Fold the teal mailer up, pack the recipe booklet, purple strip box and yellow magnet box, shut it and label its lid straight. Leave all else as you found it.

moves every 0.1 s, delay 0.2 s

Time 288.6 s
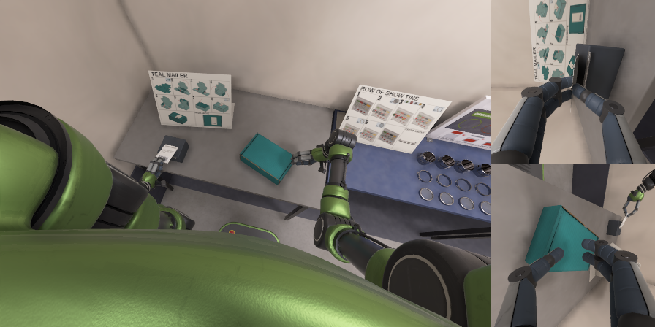C567 R560711341426567500433426500027t500477645i512521647m488521647e566649258 L397725347524518595496598483000t500505644i512493646m488494647e448653262

L497468485
L497468487
L498478491
hold
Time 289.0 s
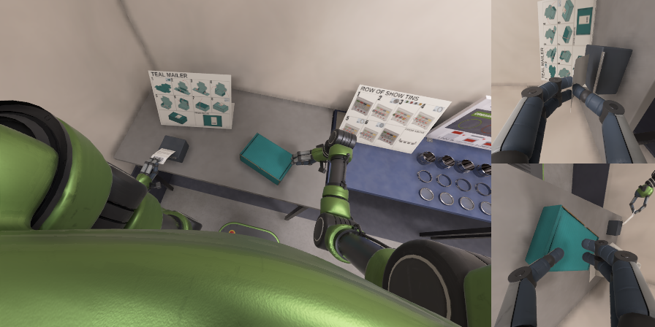C567 R560711341426567500433426500027t500477645i512521647m488521647e566649258 L396715342524518595495598483000t500505644i512493646m488494647e454653259

hold
L500499499
hold
R500499501498502501500t500504500i500495500m500495500 L502498500
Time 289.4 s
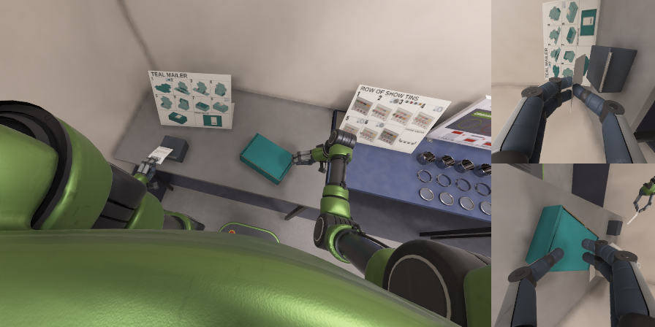C567 R560711341426567500433426500027t500477645i512521647m488521647e566649258 L395711341524518595496598483000t500505644i512493646m488494647e456653258

R501500512490514505500t500505500 L509492507498501499500
R502501524481527509500 L519484516495501499500
R502502529475535511500t500503499i500497499m500496499 L531477527492502499500
R502502527474536511500t500508498i500493498m500493498 L541474533490503499500
